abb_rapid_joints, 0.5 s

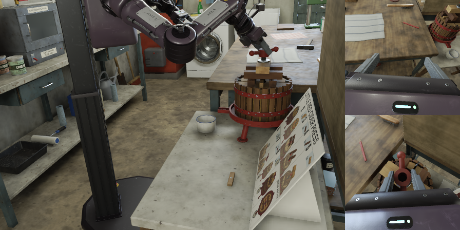R joints 45 51 -35 106 -69 -40 -77, 609 -229 344, 66 11 -74, 16 -99 0, 40. L joints 3 123 -42 116 15 26 -89, 483 372 378, 63 -53 -57, -64 -77 0, 110. Torso joints 779. Base. Camera 26 -1342 624, 16 90 -40, 98 -21 -7
T_ROB_R: MoveAbsJ [44.6,50.6,-34.6,105.8,-69.4,-40.0,-77.2], vmax, fine, tool0;
T_ROB_R: g_MoveTo 39.6;
T_ROB_L: MoveAbsJ [3.2,123.1,-41.8,115.9,14.9,25.8,-89.1], vmax, fine, tool0;
T_ROB_L: g_MoveTo 110.0;
Set_torso [779.1];
Set_base [0.0,0.0,0.0];

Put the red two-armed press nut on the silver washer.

T_ROB_R: MoveAbsJ [46.9,47.1,-36.5,105.4,-74.6,-48.6,-65.5], vmax, fine, tool0;
T_ROB_R: g_MoveTo 50.6;
T_ROB_L: MoveAbsJ [3.2,123.1,-41.9,116.0,15.0,25.9,-89.1], vmax, fine, tool0;
Set_base [0.0,-0.1,0.0];
